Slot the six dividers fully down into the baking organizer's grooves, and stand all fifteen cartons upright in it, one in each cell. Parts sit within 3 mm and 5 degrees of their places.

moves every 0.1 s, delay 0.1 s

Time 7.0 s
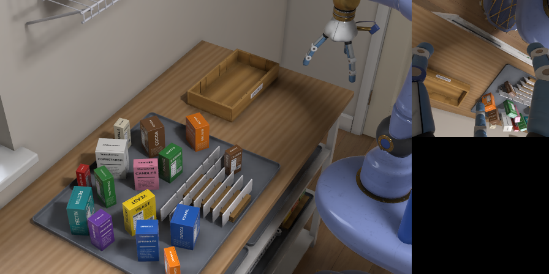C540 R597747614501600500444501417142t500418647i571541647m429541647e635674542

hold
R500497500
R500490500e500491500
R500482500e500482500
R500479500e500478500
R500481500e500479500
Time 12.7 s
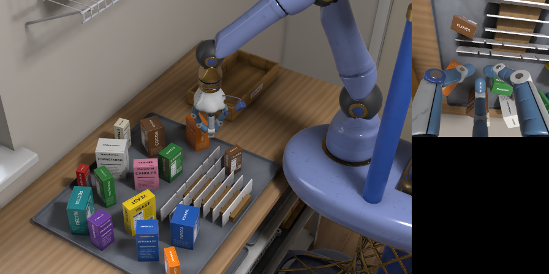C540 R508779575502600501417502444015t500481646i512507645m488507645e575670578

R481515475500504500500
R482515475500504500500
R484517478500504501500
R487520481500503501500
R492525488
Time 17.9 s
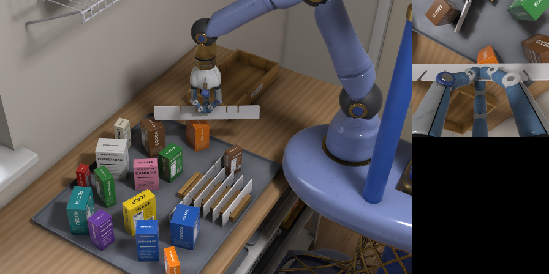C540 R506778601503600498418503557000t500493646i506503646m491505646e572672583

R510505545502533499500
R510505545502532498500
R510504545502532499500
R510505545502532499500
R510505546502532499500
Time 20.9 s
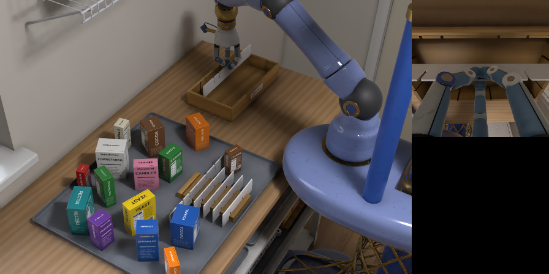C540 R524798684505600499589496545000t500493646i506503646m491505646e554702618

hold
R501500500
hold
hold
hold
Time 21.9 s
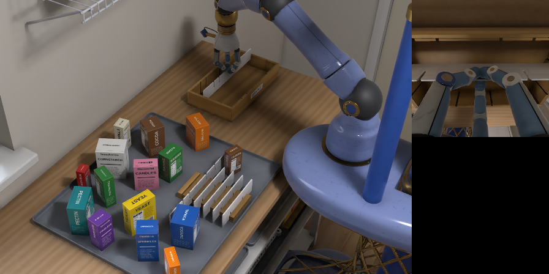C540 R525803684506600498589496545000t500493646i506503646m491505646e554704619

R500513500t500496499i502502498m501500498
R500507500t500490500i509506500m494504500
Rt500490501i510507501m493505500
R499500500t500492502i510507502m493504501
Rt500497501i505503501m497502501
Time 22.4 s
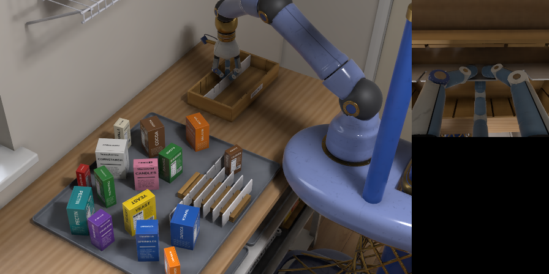C540 R525809684505600499589496545010t500486645i510505645m488507646e553707620

R500500500i501501500
hold
hold
hold
R500489500
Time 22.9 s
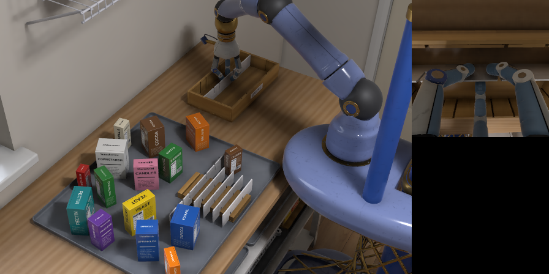C540 R525809684505600499589496545022t500481647i517510646m483510647e553707620

R500478498
R499471489500498500500
R497469478500495500500
R495475464499492500500
R493483454499489500500
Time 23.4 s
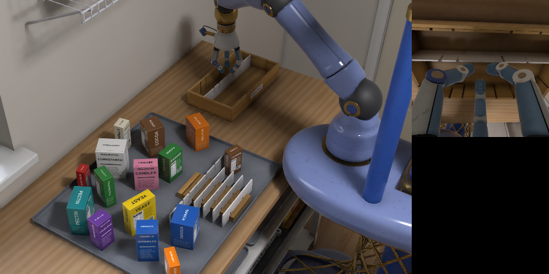C540 R523796678505600500587496550022t500481647i516510646m484510647e555699615

R492490449499488500500
R492494447499488500500
R491497446499487501500
R491499446498487501500
R491500446498488500500
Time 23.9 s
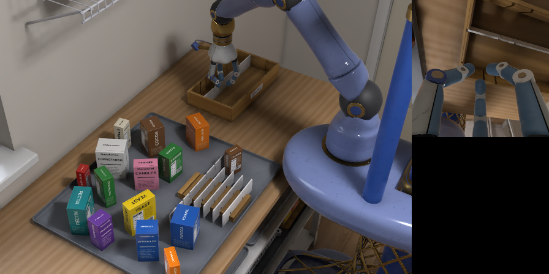C540 R519792652503600500575497567022t500481647i516510646m484510647e559684597

R492500447499488500500
R492500447499487500500
R492500447499487500500
R491500448499488500500
R491499448499488500500
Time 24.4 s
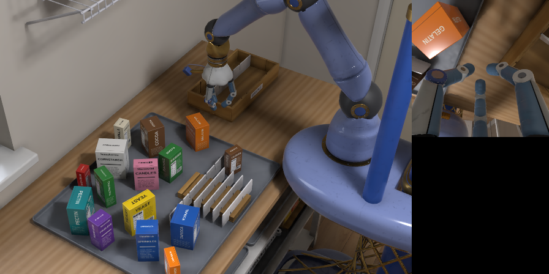C540 R514792620503600500555499584022t500481647i516510646m484510647e563677584

R491499448499488500500
R491500447499488501500
R491500447499488501500
R492499447499487500500
R492500448499487500500
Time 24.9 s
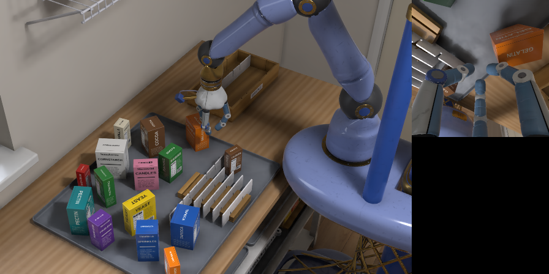C540 R509792591502600500534500594022t500481647i516510646m484510647e566674573

R491502448499488501500
R491505448500488501500
R492508449500488501500
R492514454499489501500
R493519462499491501500
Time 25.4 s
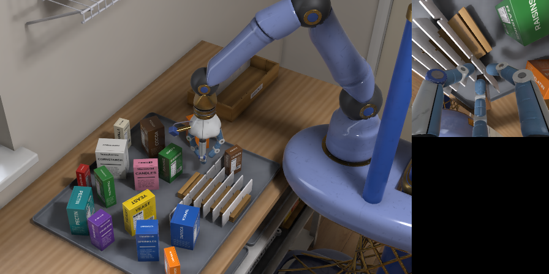C540 R504795562501600500511500599022t500481647i516510646m484510647e565675564

R496520476499494500500
R498517488500497500500
R499510496
hold
hold
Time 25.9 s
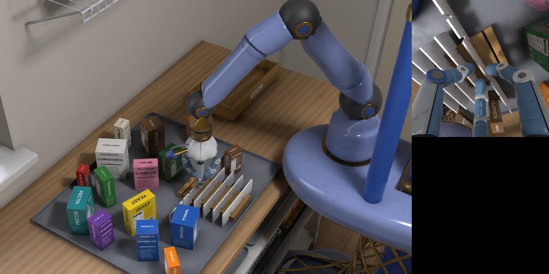C540 R503803553501600500503500600022t500481647i516510646m484510647e558680558

hold
hold
hold
R501506501500499501500
R502511501t500503500i498499500m503498500
R501512501t500506500i496498500m505497500
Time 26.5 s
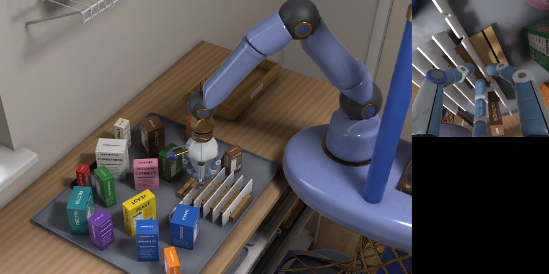C540 R503805553500600500502500600022t500481647i516510646m484509647e558680558

R501511501m505497500
R501506500t500506499i496498500m505497499
R500502500t500506499i496497500m505497499
Rt500505500i496497500m505497500
Rt500504500i496497500m504498500
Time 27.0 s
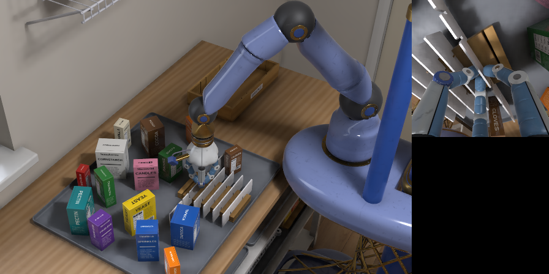C540 R503809553500600500502500600006t500490646i511507647m491505646e556682558

Rt500499500i500500499m504498500
Rt500503499i496498498m504498498
Rt500508496i490494494m509495494
Rt500512493i484491490m515492489
Rt500512493i483490490m515491489
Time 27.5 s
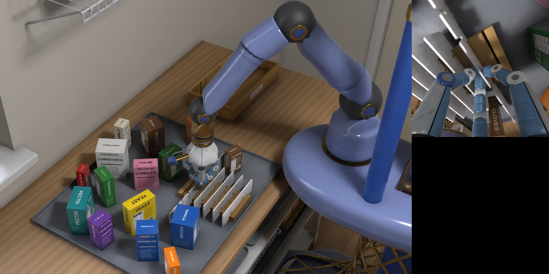C540 R503809553500600500502500600001t500493646i510506646m494503646e555682558

R500498500m515492490
R500493500t500508496i489493494m510495494
R500486500
R501482500
R501481500
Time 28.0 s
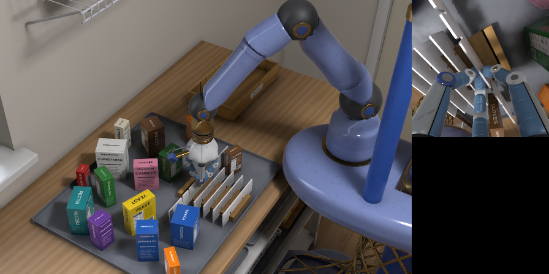C540 R503804553500600500502500600000t500493646i509505646m494503646e557681558

R500488500
hold
R500500500500500500500
hold
R500498500
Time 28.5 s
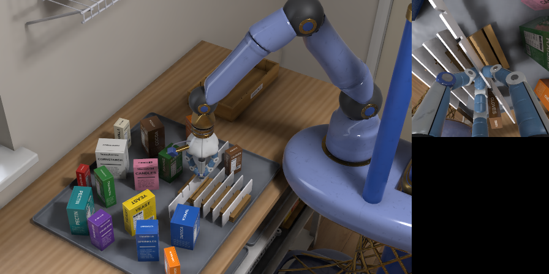C540 R503800553500600500502500600000t500493646i509505646m494503646e560679559

R500489500
R500479500
R501468500
R501463503
R505468516t500509495i487493492m512494492
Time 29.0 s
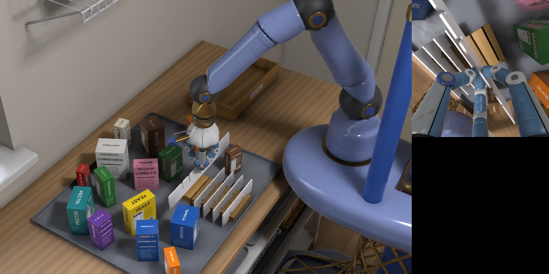C540 R503790553499600500502500600000t500493646i509505646m494503646e566675560

R510477532t500511494i485492491m514493491
R514487544t500512494i484491490m515492490
R516494549500501500500
R516498551t500510494i486491491m513493491
R516500551501500500500t500509495i487492492m512493492
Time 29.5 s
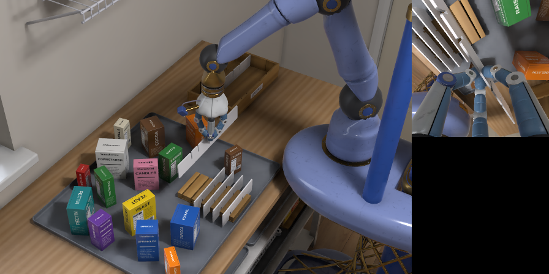C540 R510781574499600500503501600000t500493646i509506646m494503646e576669567

R516501551501500501500t500510494i486491491m513493491
R516502551t500511494i484490490m515492490
R516502551t500510495i486492492m513493492
R515503551501501500500t500508496i488493493m511494493
R515503551t500510495i486492492m513493492
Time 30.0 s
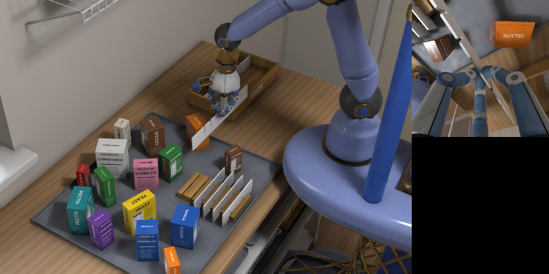C540 R519782602498600500503500600000t500493646i509505646m494503646e579668575

R516502551t500508495i489493493m510494493
R516502551502500501500t500509495i487492492m512494492
R516502552t500508495i489493493m510494493
R516502551i488493493m511494493
R516502551t500510495i486492492m513493492
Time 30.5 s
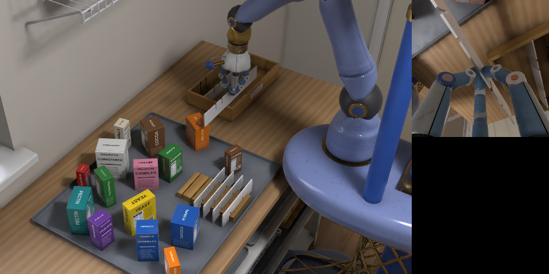C540 R527783631496600501504499600000t500493646i509505646m494503646e577670585

R516503551501501501500t500508496i489493493m511495493
R516504552i488493493m511494493
R515506552t500509495
R515508550t500510495i486492492m513493492
R514513545502500501500t500511493i485491490m514492490
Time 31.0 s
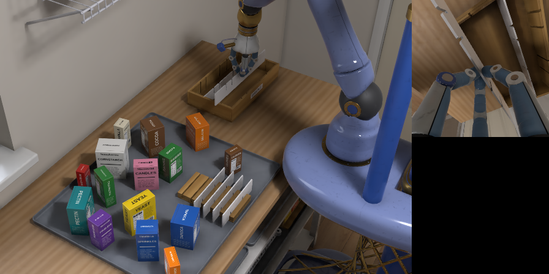C540 R536786659496600501505499600000t500493646i509505646m494503646e573676599

R513517539i484491490m515492490
R508518526
R503517512t500511494
R501510503
Rt500510495i487492492m513493492
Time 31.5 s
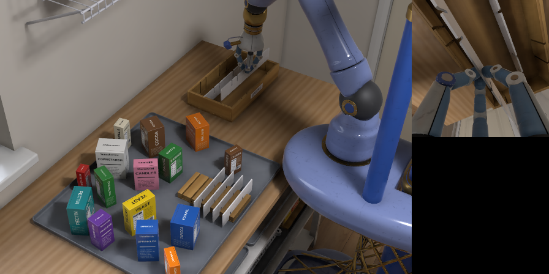C540 R541795674495600502505498600000t500493645i509505646m494503646e570684611

R500500500t500508496i489493493m510495493
hold
Rm510495494
hold
hold
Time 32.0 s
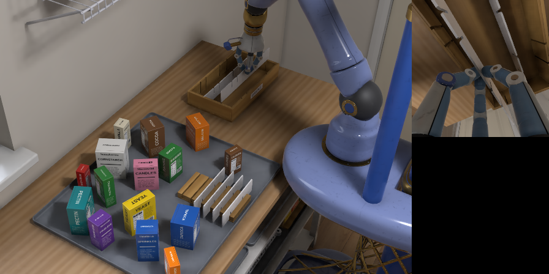C540 R541795674495600502505498600000t500493646i509505646m494503646e570684612

R499501500500499500500
R498502500499498501500
R499502500
R500503501500500500500
R500507500
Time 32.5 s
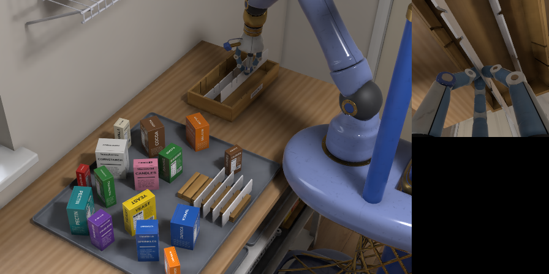C540 R540796674494600501503499600000t500493646i509505646m494503646e570684612

R500507500
hold
hold
hold
R500507500
R500514500
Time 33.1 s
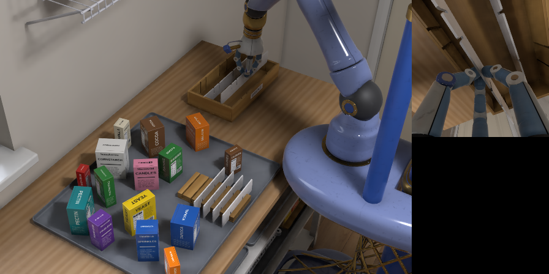C540 R540798674494600502503499600000t500493646i509505646m494503646e570685613

R500517500
R500517500t500506497i492495496m508496496
R501516500t500502499i497498499m503499499
R501513500t500499500i501500500m499500500
R500507500t500499500i501500500m499501500
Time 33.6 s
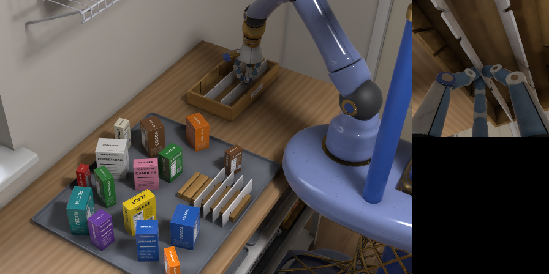C540 R540807674494600501503499600001t500493646i510506647m493503646e567689617

R500502500t500498499i501501499m498501499
Rt500498499i501501499m498501499
Rt500493500i505503499m495503500
Rt500492501i506504500m493505501
Ri504502500
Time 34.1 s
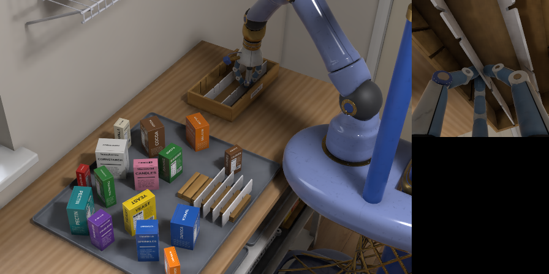C540 R540809674494600502503499600009t500488646i512507646m490505645e567690618

hold
hold
Rt500499500m499501500
R500495499
R500486499
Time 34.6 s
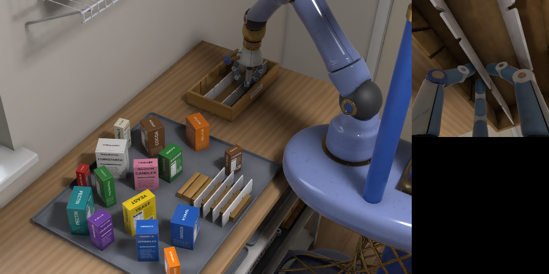C540 R540809674494600502503499600020t500482646i516509646m485509646e567690618

R499478495
R497475486
R494476474
R490483460499500499500
R488490452
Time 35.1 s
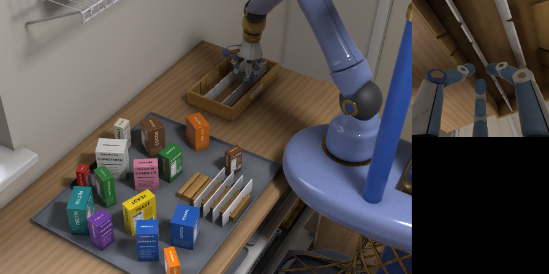C540 R539799670494600502503498600021t500482646i516509646m484509646e570683610

R487494450
R487496450499500499500
R488497449
R487498449499500499500
R487498449
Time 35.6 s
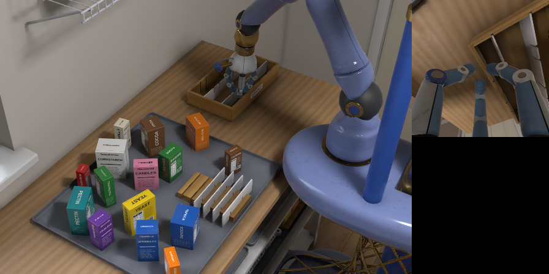C540 R532795641495600502503499600021t500481646i516509646m484509646e571675593

R487499449
R488499449499500499500
R487498449
R487499449499500499500
R487499450
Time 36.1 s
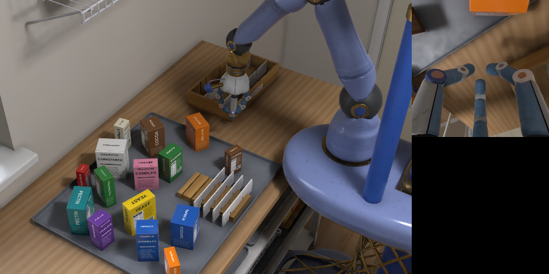C540 R525794612497600502503499600021t500481646i516509646m484509646e573671580

R488499450498500499500
R488498450
R487498450
R487499449
R487500449499499499500
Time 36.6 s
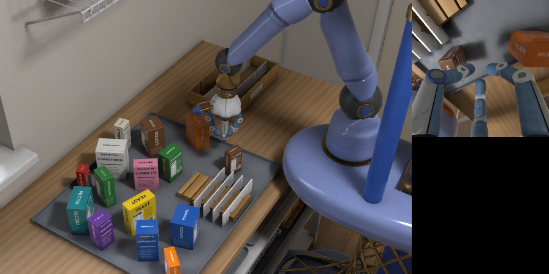C540 R518793584498600501503500600021t500481646i516509646m484509646e573670570

R487501450
R487504450
R487508452499500500500
R489514457
R492518468
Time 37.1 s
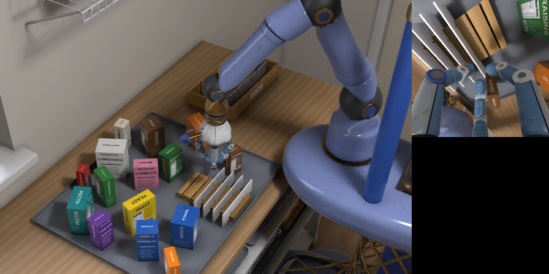C540 R511795557499600500503500600021t500481646i516509646m484509646e569673559

R495518482499500500500
R498514493
R500507498
hold
hold
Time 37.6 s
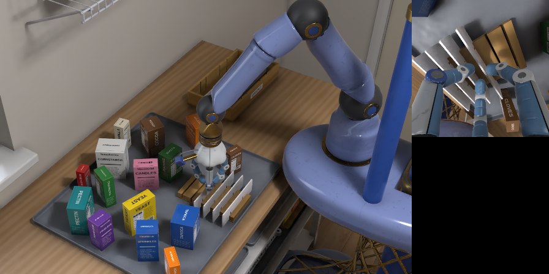C540 R508803547500600499503501600021t500481646i516509646m484509646e562678554

hold
hold
R500505501
R501511501t500502500i499499500m502499500
R501513501t500505500i497498500m504498500
R500511500
